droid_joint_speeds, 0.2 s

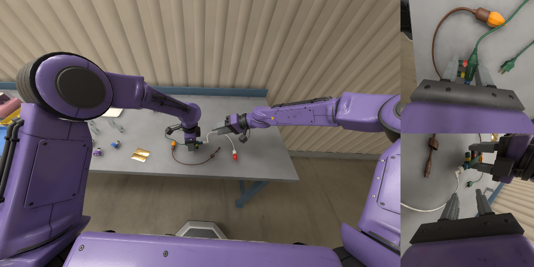R joints 127 26 26 98 42 -37 -27, 549 -56 102, 15 79 -60, -14 61 78, 40. L joints 133 -3 26 94 -12 -52 -28, 496 69 41, -2 2 -100, 99 14 -2, 39. Torso joints 732. Camera 126 3 592, 63 3 -78, 5 -100 0

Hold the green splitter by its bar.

[0.33, -0.92, -0.40, -0.18, -0.23, -0.23, 0.88, 0.57, -0.11, -0.08, -0.05, 0.02, -0.13, 0.19, -0.02, 0.69, 0.001]
